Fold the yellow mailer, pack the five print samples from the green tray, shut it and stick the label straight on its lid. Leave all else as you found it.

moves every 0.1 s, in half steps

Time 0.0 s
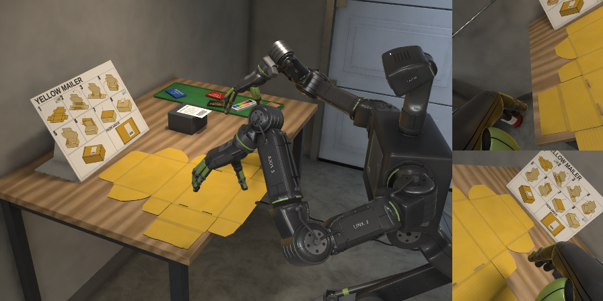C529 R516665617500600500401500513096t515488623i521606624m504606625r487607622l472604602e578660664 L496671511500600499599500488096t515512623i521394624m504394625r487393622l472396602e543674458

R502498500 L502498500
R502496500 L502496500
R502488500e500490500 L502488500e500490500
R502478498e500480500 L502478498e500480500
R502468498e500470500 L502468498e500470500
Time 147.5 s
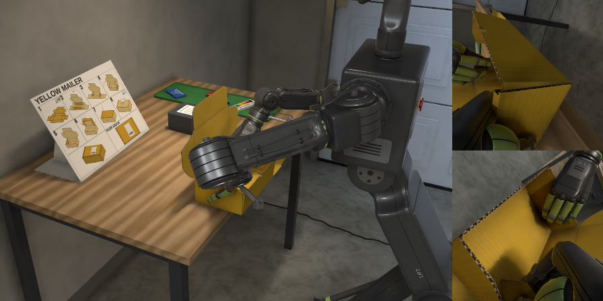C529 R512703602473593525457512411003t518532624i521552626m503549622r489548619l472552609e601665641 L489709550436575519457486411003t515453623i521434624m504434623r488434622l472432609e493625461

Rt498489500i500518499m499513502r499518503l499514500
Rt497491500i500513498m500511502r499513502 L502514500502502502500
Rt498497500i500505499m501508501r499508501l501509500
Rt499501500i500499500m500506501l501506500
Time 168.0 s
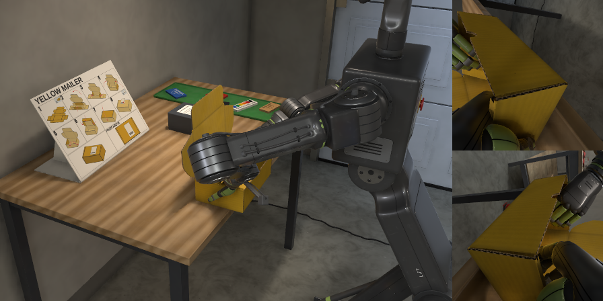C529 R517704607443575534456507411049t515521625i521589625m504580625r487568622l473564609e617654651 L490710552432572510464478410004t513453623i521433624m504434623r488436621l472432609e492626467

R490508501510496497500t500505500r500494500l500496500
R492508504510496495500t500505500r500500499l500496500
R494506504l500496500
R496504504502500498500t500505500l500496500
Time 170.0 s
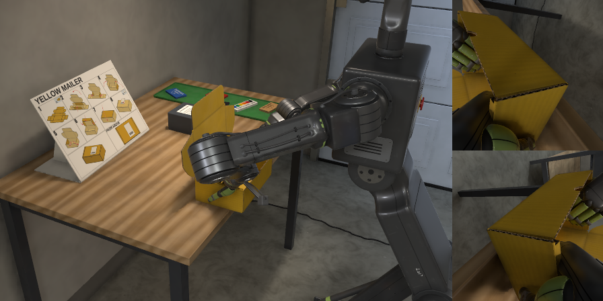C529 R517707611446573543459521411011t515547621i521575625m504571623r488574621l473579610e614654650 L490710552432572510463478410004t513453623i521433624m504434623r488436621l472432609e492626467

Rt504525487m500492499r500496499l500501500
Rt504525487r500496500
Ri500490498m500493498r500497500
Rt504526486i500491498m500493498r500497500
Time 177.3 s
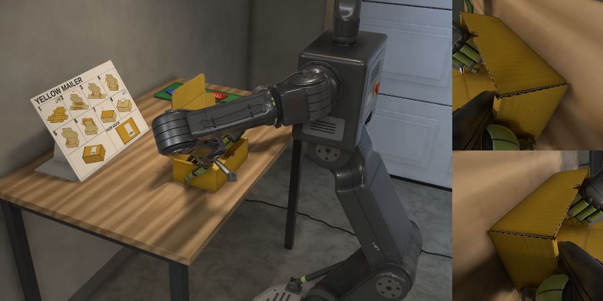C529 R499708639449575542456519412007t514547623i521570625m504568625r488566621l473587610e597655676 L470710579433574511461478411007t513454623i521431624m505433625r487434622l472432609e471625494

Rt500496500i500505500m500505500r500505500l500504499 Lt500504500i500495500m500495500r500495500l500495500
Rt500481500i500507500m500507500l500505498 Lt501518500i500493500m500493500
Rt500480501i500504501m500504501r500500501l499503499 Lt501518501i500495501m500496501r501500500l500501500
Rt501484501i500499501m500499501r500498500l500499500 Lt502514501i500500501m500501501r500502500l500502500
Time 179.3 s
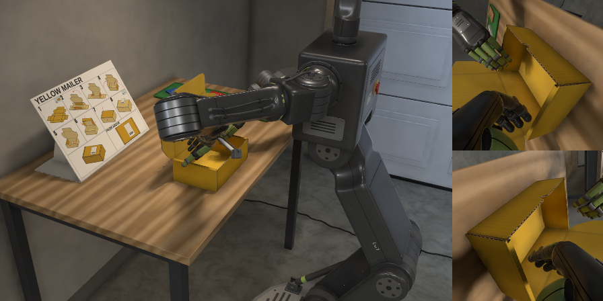C529 R503692638449575542457520412096t515488623i521605624m504606625r488606622l472602604e598650679 L473686569439578512463485408060t515491625i521416625m504416625r487415622l473413609e476609476

R523450511492500496500 L478466415515488475500
R531454526488502495500 L478468415513488477500e590500395
R532462532484502495500 L480470425513490479500
R530470534484502493500 L481474435511490481500
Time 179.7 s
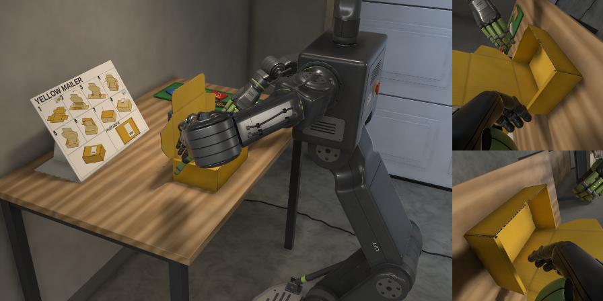C529 R509682641452580536456514411096t515489623i521605624m504606625r488606622l472602604e605639684 L468679551453586517470502405060t515491625i521416625m504416625r487415622l473413609e495609452

R528474534486502493500 L481474439511490481500
R530474536484502493500 L482474429511490479500
R532470538482502493500 L480470421513490479500e579526454
R536466540482502493500 L480468417515490477500
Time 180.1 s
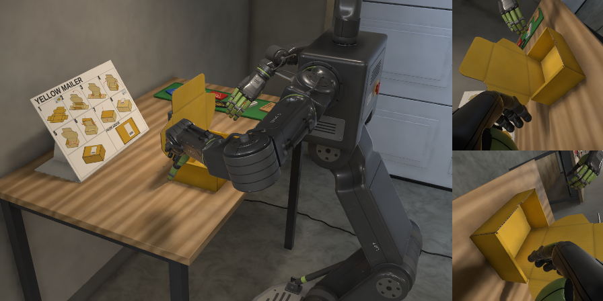C529 R516677649457586527456505410096t515489623i521605624m504606625r488606622l472602604e614628686 L464674535465591522480515403060t515491625i521416625m504416625r487415622l473413609e512614441

R538466540482500493500 L478468417515490475500
R536470540482502491500 L478466417515490475500
R530472538484502491500 L478468419513490477500
R525478527488500493500 L481476435511490481500
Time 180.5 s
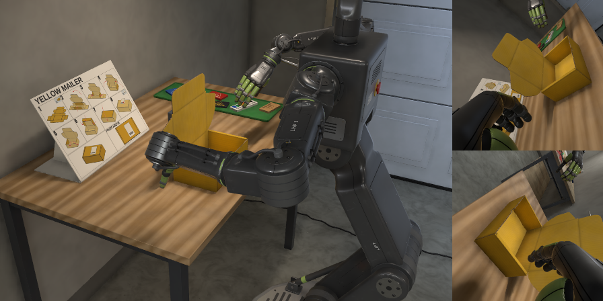C529 R523671656461591517455497411096t515489623i521605624m504606625r488606622l472602604e623617685 L460667519478593530490528405060t515491625i521416625m504416625r487415622l473413609e524618437

R517484519490500497500 L486484453507492484500
R509492511494502498500 L493490476
L498496494500500498500
hold
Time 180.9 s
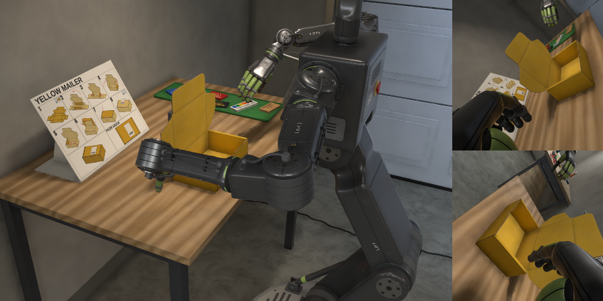C529 R526668659463592512454493411096t515489623i521605624m504606625r488606622l472602604e625614684 L458665511484593534497534406060t515491625i521416625m504416625r487415622l473413609e526619436

hold
hold
hold
R502498498 L502500500
R504498498
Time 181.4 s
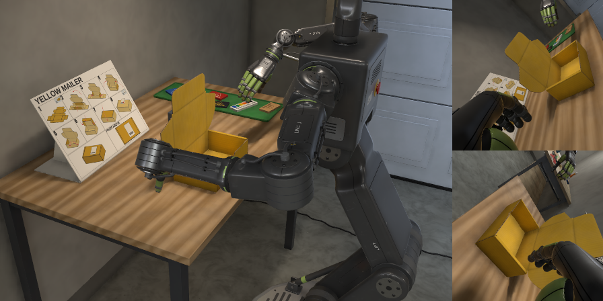C529 R526668659463592512454493411096t515489623i521605624m504606625r488606622l472602604e625614684 L458665511484593533497533406060t515491625i521416625m504416625r487415622l473413609e526619436

hold
hold
hold
B500497501
B499490506
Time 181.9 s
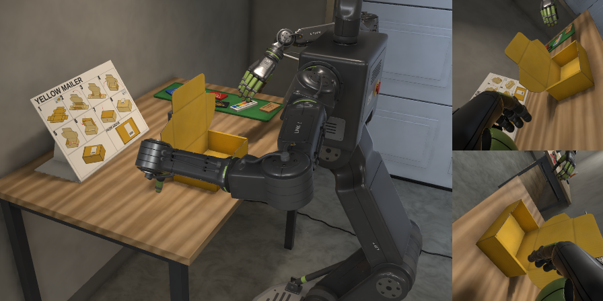C529 R526668659463592512454493411096t515489623i521605624m504606625r488606622l472602604e625614685 L458665511484593533497533406060t515491625i521416625m504416625r487415622l473413609e526619437

B498479513
B497468519
B496458524
R506500506 B495450529
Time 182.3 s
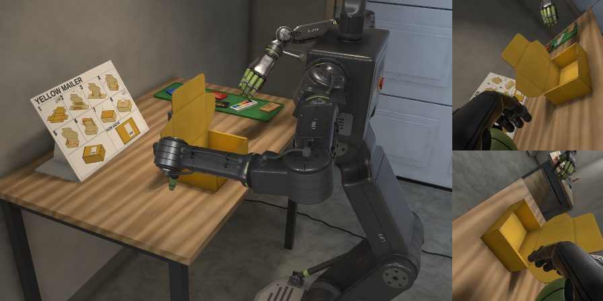C529 R527668667463592510459494409096t515489623i521605624m504606625r488606622l472602604e625614698 L468665515483593533502533406060t515491625i521416625m504416625r487415622l473413609e540619445

B495444532
B496441534
B496440535
B495441535
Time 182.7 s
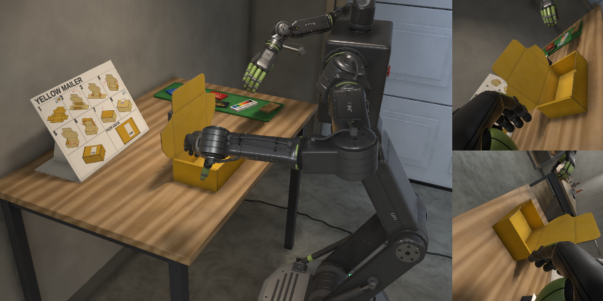C529 R529668684462592506469493405096t515489623i521605624m504606625r488606622l472602604e623614724 L486665526479593530512533406060t515491625i521416625m504416625r487415622l473413609e564619464

B495445533
B496450529
B497456525
B497465520
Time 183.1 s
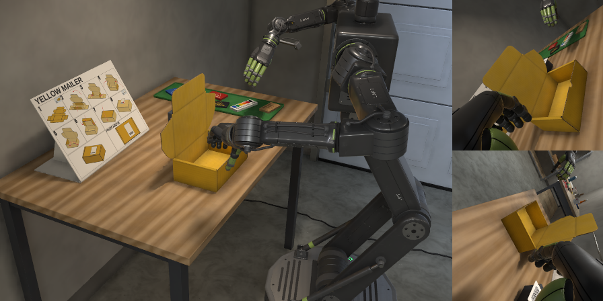C529 R530668698461592502478493403096t515489623i521605624m504606625r488606622l472602604e619614747 L501664538476593528520533408060t515491625i521416625m504416625r487415622l473413609e584619482

B498475515
B499486508
hold
hold
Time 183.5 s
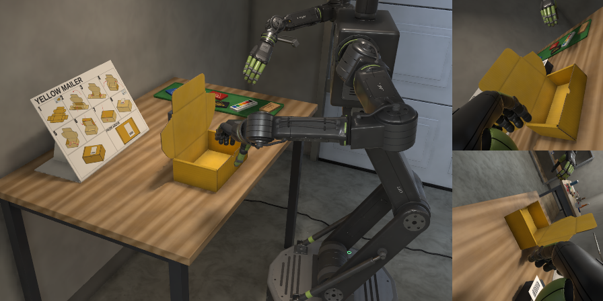C529 R529668703461592501481493402096t515489623i521605624m504606625r488606622l472602604e617614754 L505665542476593527523533408060t515491625i521416625m504416625r487415622l473413609e590619488

hold
hold
hold
hold
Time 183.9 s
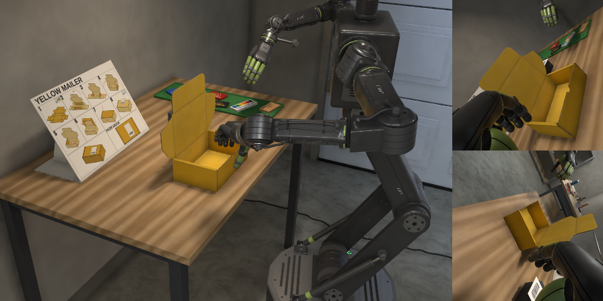C529 R529668702461592501481493402096t515489623i521605624m504606625r488606622l472602604e617614754 L505665541476593528523533409060t515491625i521416625m504416625r487415622l473413609e590619488

R500498502
R500496496498500502500
R498494494496498504500
R496492494494498504500
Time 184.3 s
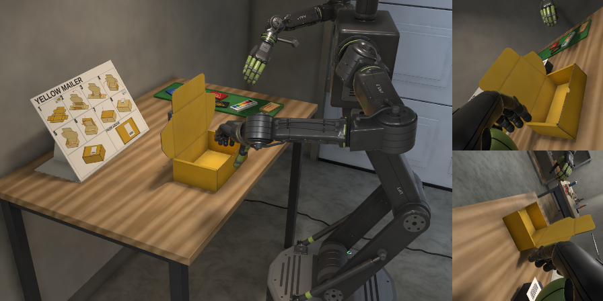C529 R529667702460592500481491402096t515489623i521605624m504606625r488606622l472602604e618614754 L505665541476593528523533409060t515491625i521416625m504416625r487415622l473413609e590619488

R494488492490498505500
R493486490487498509500
R490484491487500511500
R486480493485500511500
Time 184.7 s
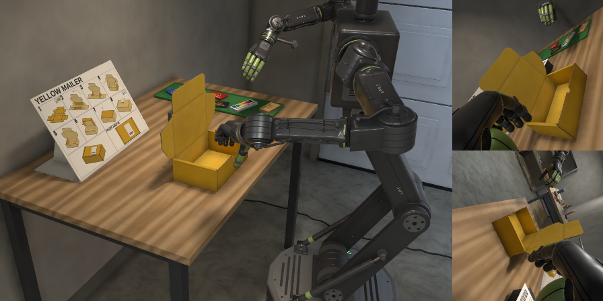C529 R527664699455589492483482403096t515489623i521605624m504606625r488606622l472602604e618614754 L505665541476593528523533409060t515491625i521416625m504416625r487415622l473413609e590619488

R482476493485502513500
R480474495483504517500
R476474501483508519500
R472472509485512519500
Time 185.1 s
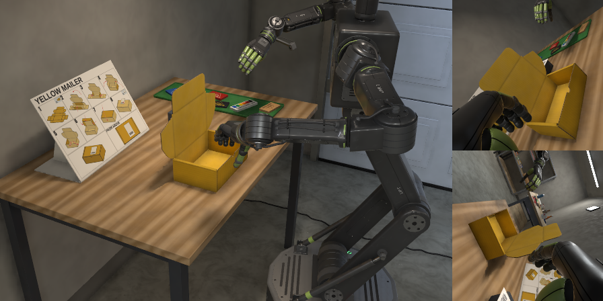C529 R521659698444581483483468407096t515489623i521605624m504606625r488606622l472602604e619613754 L505665541476593528523533409060t515491625i521416625m504416625r487415622l473413609e590619488

R469472516485514519500
R467474524487518519500
R464476534489522517500
R464480544493526516500
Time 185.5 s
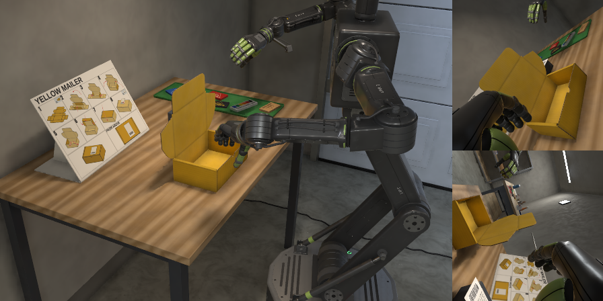C529 R513652703431570484476456413096t515489623i521605624m504606625r488606622l472602604e620612754 L505665541476593528523533409060t515491625i521416625m504416625r487415622l473413609e590619488

R465486554495530514500
R469494564497534512500
R474502573502536508500
R480512579506538500500
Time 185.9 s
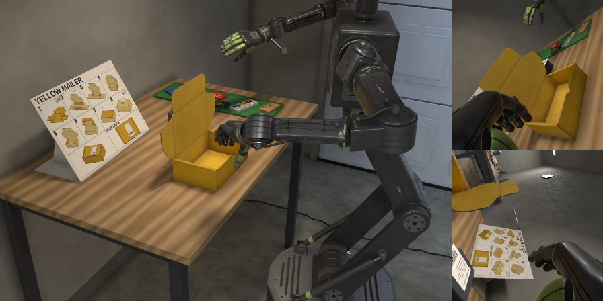C529 R506651718423564501459452422096t515489623i521605624m504606625r488606622l472602604e621610753 L505665541476593528523533409060t515491625i521416625m504416625r487415622l473413609e590619488

R488520581508538494500
R498530584511536491500
R510540585511534485500
R522546579511532479500
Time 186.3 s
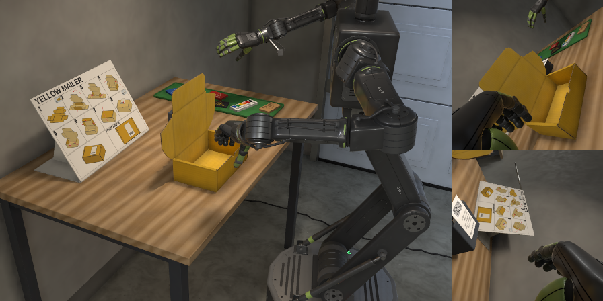C529 R506658738432569526436461434096t515489623i521605624m504606625r488606622l472602604e623608753 L505665541476593528523533409060t515491625i521416625m504416625r487415622l473413609e590619488

R532552572511528473500e508490500
R541556562510522468500e508498500
R553560555508516462500e510496499
R560558543504512462500e508494498
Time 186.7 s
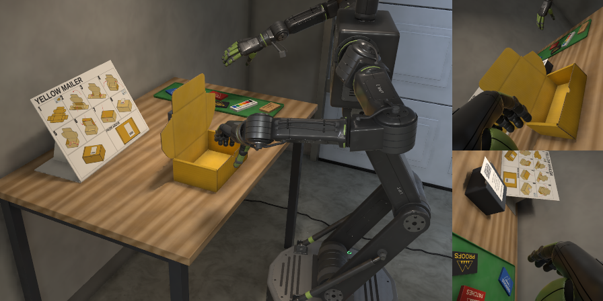C529 R516671752456580541419483445096t515489623i521605624m504606625r488606622l472602604e625607753 L505665541476593528523533409060t515491625i521416625m504416625r487415622l473413609e590619488

R563554529500508464500e508494498
R563550517496502464500
R564542505494496464500
R562536497490492467500
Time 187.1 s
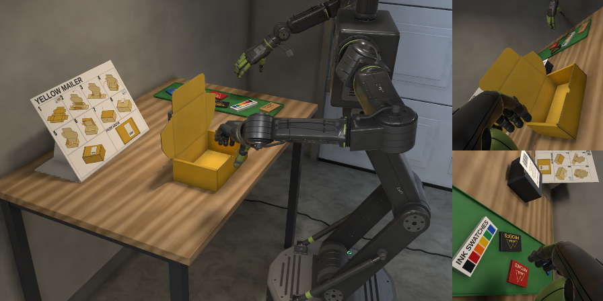C529 R530683757480590540416505446096t515489623i521605624m504606625r488606622l472602604e626605752 L505665541476593528523533409060t515491625i521416625m504416625r487415622l473413609e590619488

R559530489487490471500
R553524483485490475500
R549518479481488479500
R543510476481486483500
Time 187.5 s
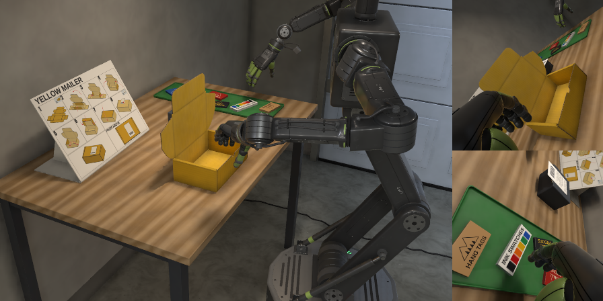C529 R543689753495596528422514438096t515489623i521605624m504606625r488606622l472602604e627604752 L505665541476593528523533409060t515491625i521416625m504416625r487415622l473413609e590619488

R537504474481486487500
R531500474481486489500
R525498475480488493500
R521494477482490495500
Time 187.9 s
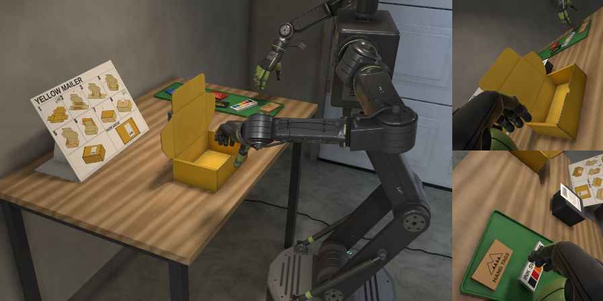C529 R550690746500599514431510429096t515489623i521605624m504606625r488606622l472602604e629603752 L505665541476593528523533409060t515491625i521416625m504416625r487415622l473413609e590619488

R517492479484490497500
R513492481486492499500
R511494485490494499500
R509494488492494500500
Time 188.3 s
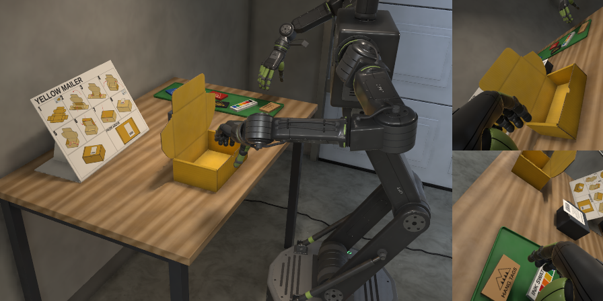C529 R553688742501600504435503424096t515489623i521605624m504606625r488606622l472602604e629602751 L505665541476593528523533409060t515491625i521416625m504416625r487415622l473413609e590619488

R504494492492496502500
R502496496
hold
hold
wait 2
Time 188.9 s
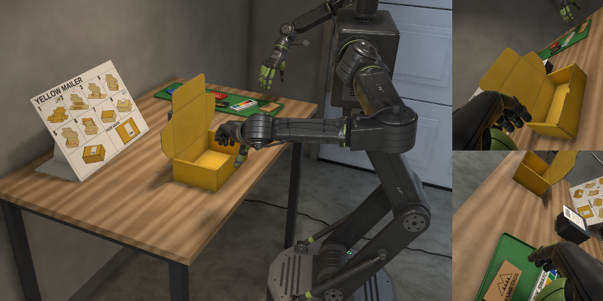C529 R554688741500600500437500423096t515489623i521605624m504606625r488606622l472602604e630602751 L505665541476593528523533409060t515491625i521416625m504416625r487415622l473413609e590619488

R497516488
R491534476
R488548465
R486556461
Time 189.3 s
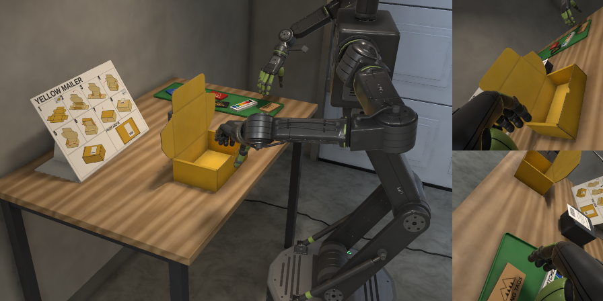C529 R552695736500600500437500423096t515489623i521605624m504606625r488606622l472602604e626606752 L505665541476593528523533409060t515491625i521416625m504416625r487415622l473413609e590619488

R488552465
R491544478
R497536488
R500532496
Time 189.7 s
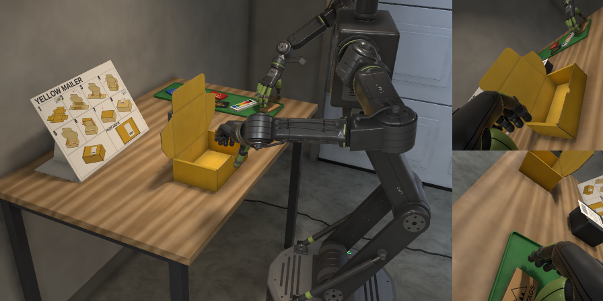C529 R550705731500600500437500423096t515489623i521605624m504606625r488606622l472602604e622612753 L505665541476593528523533409060t515491625i521416625m504416625r487415622l473413609e590619488

R500530500
R500526500
R500514500
hold
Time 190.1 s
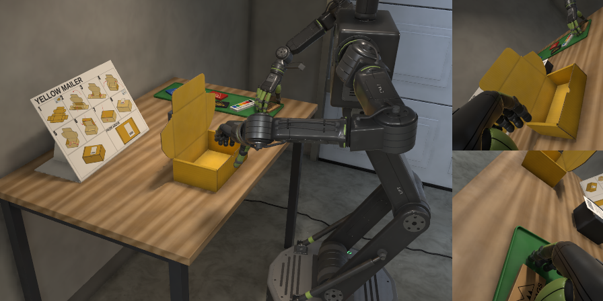C529 R550710731500600501437501423096t515488623i521605624m504606625r488606622l472602604e620615753 L505665541476593528523533409060t515491625i521416625m504416625r487415622l473413609e590619488

hold
hold
Rt500506501i500493501m500493500r500495500l500496502
Rt500512501i500491501m500487500r500489500
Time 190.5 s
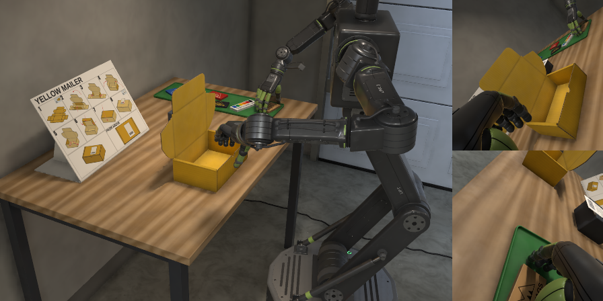C529 R550710731501600501437501423096t515488623i521603625m504604625r488605622l472601604e620615753 L505665541476593528523533409060t515491625i521416625m504416625r487415622l473413609e590619488

Ri500492501r500489500l500495502
Rt500511501i500494500m500494500r500496500l500497501
Rt500506501r500497500
Rt499507502i500496501m500495501r500499500l499498501
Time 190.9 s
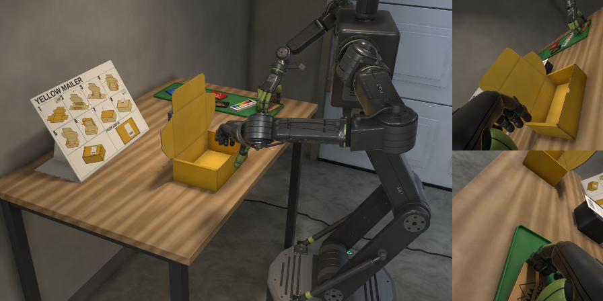C529 R550710731500600501437501423086t516494624i521596625m504596625r488596622l473592608e620615753 L505665541476593528523533409060t515491625i521416625m504416625r487415622l473413609e590619488

Rt499515502i500493501m500493500
Rt500522502i500491501m500493500r500498500
R502502500
hold
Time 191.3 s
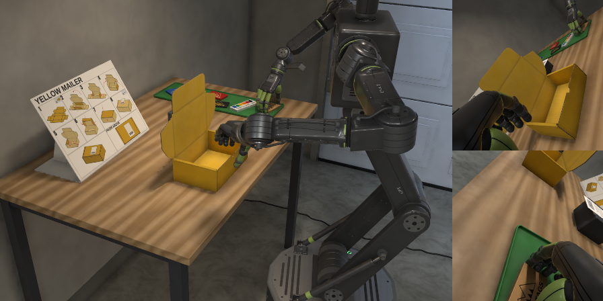C529 R550710731500600500437500423085t515495624i521595625m504595625r488594621l472591609e620615753 L505665541476593528523533409060t515491625i521416625m504416625r487415622l473413609e590619488

Ri500491501m500493500
Rr500497500
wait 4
R500474500
R498446496
R491430481
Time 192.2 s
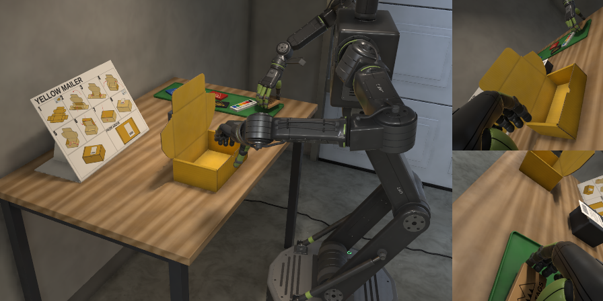C529 R549703730500600500437500423085t516495624i521595625m504595625r488594621l472591609e622612753 L505665541476593528523533409060t515491625i521416625m504416625r487415622l473413609e590619488

R482432457500498500500
R471450434
R464472420500498500500
R460482414500496500500
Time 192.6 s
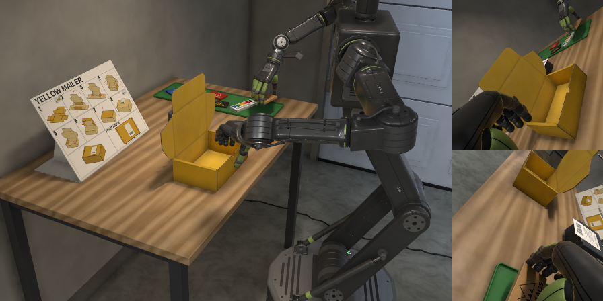C529 R543694715500600500438500421085t516495624i521595625m504595625r488594621l472591609e621612753 L505665541476593528523533409060t515491625i521416625m504416625r487415622l473413609e590619488

R460482414
R462482414498498500500t499520502
R465484412498498500500
R463482412500498502500
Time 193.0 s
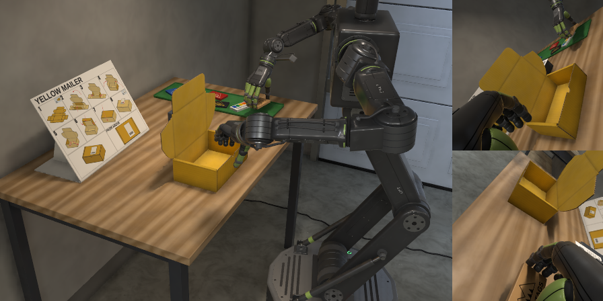C529 R534690695500600500440500420085t515495624i521595625m504595625r488594621l472591609e610622753 L505665541476593528523533409060t515491625i521416625m504416625r487415622l473413609e590619488

R463482412500498502500
R462482414500498500500
R462482414500496500500e419542476
R462482414e415536470
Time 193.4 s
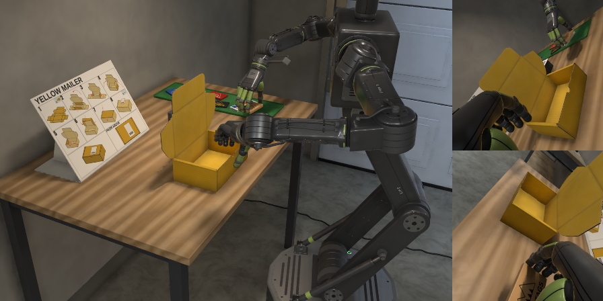C529 R525687676500600500442500419085t515495624i521595625m504595625r488594621l472591609e594633749 L505665541476593528523533409060t515491625i521416625m504416625r487415622l473413609e590619488

R462484414500498500500
R464484414500498500500
R465484412498496502500
R460486414498496502500
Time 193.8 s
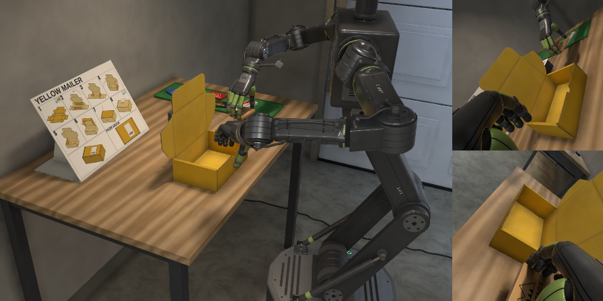C529 R517684656500600500444500417085t515495624i521595625m504595625r488594621l472591609e575640740 L505665541476593528523533409060t515491625i521416625m504416625r487415622l473413609e590619488

R458490416500496502500
R456492418500496502500
R456496418500496502500
R456498418500496500500
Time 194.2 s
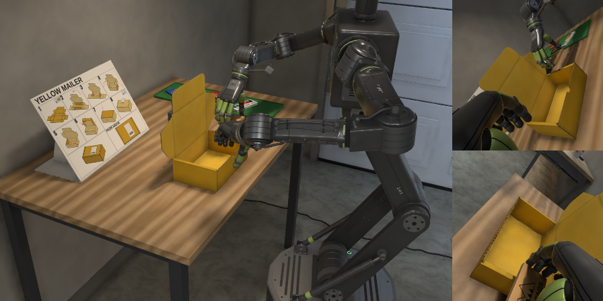C529 R506683638500600500446500416085t515495624i521595625m504595625r488594621l472591609e559645725 L504665541476593528523533409060t515491625i521416625m504416625r487415622l473413609e590619488

R454498419500496500500
R452498419498494502500t498519501e444496423
R454504419
R460520428500496502500
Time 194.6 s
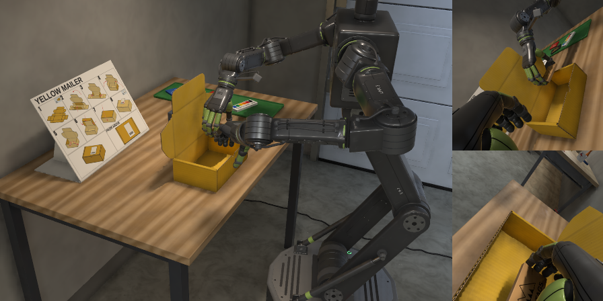C529 R495684619501600500449500414085t514495624i521595625m504595625r488595621l472591609e546645707 L505665541476593528523533409060t515491625i521416625m504416625r487415622l473413609e590619488

R467542438500496502500
R478566459
R491582480
R498580492t500519502i499491501
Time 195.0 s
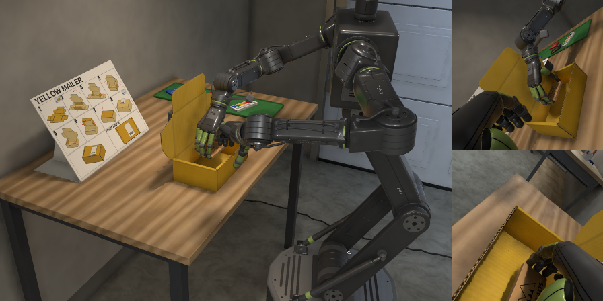C529 R490700611501600500450501413085t514495624i521595625m504595625r488595621l472591609e544650695 L505665541476593528523533409060t515491625i521416625m504416625r487415622l473413609e590619488

R500566498
R502550500
R502538502
R502520502
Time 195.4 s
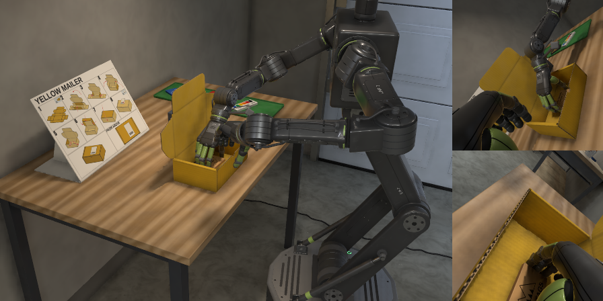C529 R490710611500600500450500413085t514495624i520595625m504595625r488594621l472591609e547655692 L505665541476593528523533409060t515491625i521416625m504416625r487415622l473413609e590619488

R502504500
hold
Rt501519502r500497501
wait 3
R504496504
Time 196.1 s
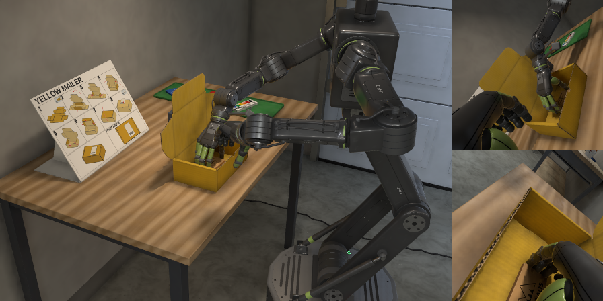C529 R490711611500600500450500413085t515495624i520595625m504595625r487594622l472591609e547655692 L505665541476593528523533409060t515491625i521416625m504416625r487415622l473413609e590619488

hold
Rr500498500
hold
R502498500
Rt500509501i500495500m500496500r500499500
R502496500t500499500i500499500m500499500r500500501
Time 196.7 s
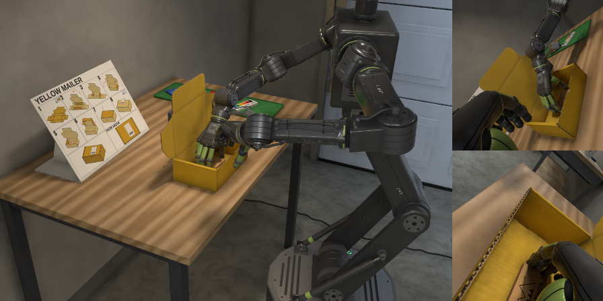C529 R490710611500600500450500413085t515495624i520595625m504595625r487594622l472591609e547655692 L505665541476593528523533409060t515491625i521416625m504416625r487415622l473413609e590619488

Rt500498500i500502500m500502500r500502500l500502499
R502496502t500497500i500505500m500505500r500504500l500504498
Rt500494499i500507500m500511500r500509500l500508496
Rt500496499m500509500r500508500l500508496
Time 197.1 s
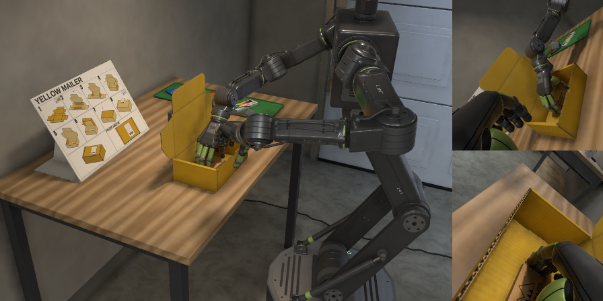C529 R490710611500600500450500413096t515490623i520600625m504600625r487599622l473592608e547655692 L505665541476593528523533409060t515491625i521416625m504416625r487415622l473413609e590619488

Rt500499500i500504500m500505500r500506499l500507497
Rl500506497
Rl499507497
Rl499506497
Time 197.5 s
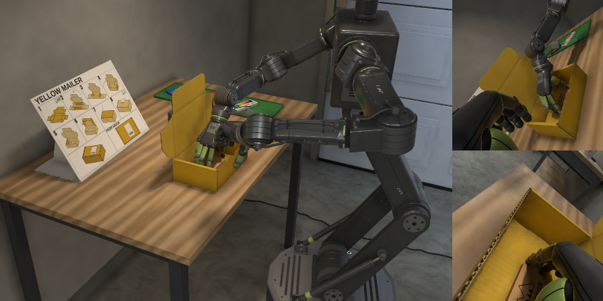C529 R490710611500600500450500413096t515489623i520603625m504605625r487605621l473598605e547655692 L505665541476593528523533409060t515491625i521416625m504416625r487415622l473413609e590619488

hold
hold
R502490502
R502480502
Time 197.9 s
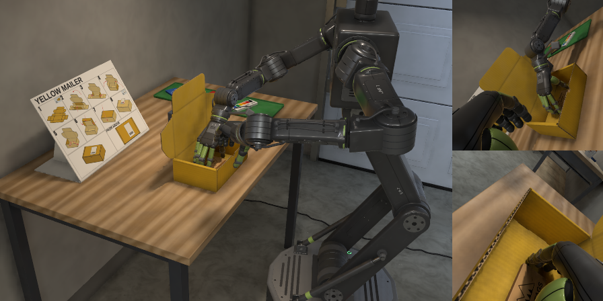C529 R490710611500600500450500413096t515489623i520602625m504605625r487605621l472603603e547655692 L505665541476593528523533409060t515491625i521416625m504416625r487415622l473413609e590619488

R504460504
R504436506e485470515
R504420508
R504416508
